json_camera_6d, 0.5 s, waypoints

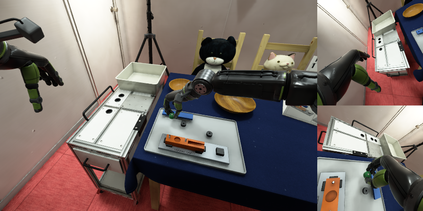R 61 36 636, -1 78 63, -69 -46 56, 17, tips 15 32 124, 24 65 125, 6 63 125, -10 41 57, -22 42 51. L -293 -33 389, 0 77 63, 12 63 -77, 96, tips 15 12 123, 21 -106 124, 4 -106 125, -13 -107 122, -28 -104 102. Base. Camera 517, 0 -77 -64
{"right": {"position": [0.061, 0.036, 0.636], "rotation": [-0.725, 0.429, -0.539, -0.689, -0.459, 0.561], "gripper": 0.017, "thumb": [0.015, 0.032, 0.124], "index": [0.024, 0.065, 0.125], "middle": [0.006, 0.063, 0.125], "ring": [-0.010, 0.041, 0.057], "little": [-0.022, 0.042, 0.051]}, "left": {"position": [-0.293, -0.033, 0.389], "rotation": [0.993, -0.075, 0.093, 0.120, 0.629, -0.769], "gripper": 0.096, "thumb": [0.015, 0.012, 0.123], "index": [0.021, -0.106, 0.124], "middle": [0.004, -0.106, 0.125], "ring": [-0.013, -0.107, 0.122], "little": [-0.028, -0.104, 0.102]}, "base": [0.000, 0.000, 0.000]}

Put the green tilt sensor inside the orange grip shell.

{"right": {"position": [0.073, 0.095, 0.556], "rotation": [-0.985, 0.098, -0.140, -0.171, -0.620, 0.766], "gripper": 0.002, "thumb": [0.016, 0.042, 0.121], "index": [0.023, 0.059, 0.124], "middle": [0.006, 0.059, 0.124], "ring": [-0.010, 0.043, 0.056], "little": [-0.021, 0.041, 0.051]}, "left": {"position": [-0.292, -0.033, 0.388], "rotation": [0.993, -0.074, 0.094, 0.120, 0.629, -0.768], "gripper": 0.096, "thumb": [0.015, 0.012, 0.123], "index": [0.021, -0.106, 0.124], "middle": [0.004, -0.106, 0.125], "ring": [-0.013, -0.107, 0.122], "little": [-0.028, -0.104, 0.102]}, "base": [0.000, 0.000, 0.000]}
